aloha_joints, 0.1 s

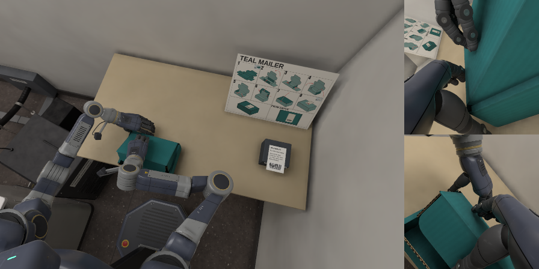R joints 14 66 -87 112 28 -89 71, 419 51 967, 8 3 -100, 94 34 8, 96, tips 16 -12 123, 21 102 125, 4 104 125, -12 104 122, -28 102 104. L joints 33 46 -51 69 81 -83 -70, 527 98 893, 2 -21 -98, -8 97 -21, 96, tips 15 10 124, 21 -103 125, 4 -104 125, -13 -104 122, -28 -101 104. Torso joints 600. Base. Camera 263 -257 1883, 31 7 -95, 23 -97 0
[0.574, 0.804, -0.883, 1.203, 1.408, -1.443, -1.220, 1.00, 0.015, 0.010, 0.124, 0.021, -0.103, 0.125, 0.004, -0.104, 0.125, -0.013, -0.104, 0.122, -0.028, -0.101, 0.104, 0.251, 1.154, -1.516, 1.953, 0.494, -1.550, 1.242, 1.00, 0.016, -0.012, 0.123, 0.021, 0.102, 0.125, 0.004, 0.104, 0.125, -0.012, 0.104, 0.122, -0.028, 0.102, 0.104, 0.600, 0.000, 0.000, 0.000]

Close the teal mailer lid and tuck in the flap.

[0.573, 0.804, -0.883, 1.202, 1.409, -1.443, -1.223, 1.00, 0.015, 0.010, 0.124, 0.023, -0.104, 0.125, 0.004, -0.103, 0.125, -0.013, -0.104, 0.122, -0.028, -0.103, 0.103, 0.254, 1.134, -1.522, 1.931, 0.510, -1.538, 1.229, 0.88, 0.014, -0.007, 0.124, 0.021, 0.104, 0.124, 0.004, 0.104, 0.125, -0.012, 0.104, 0.122, -0.028, 0.103, 0.103, 0.600, 0.000, 0.000, 0.000]
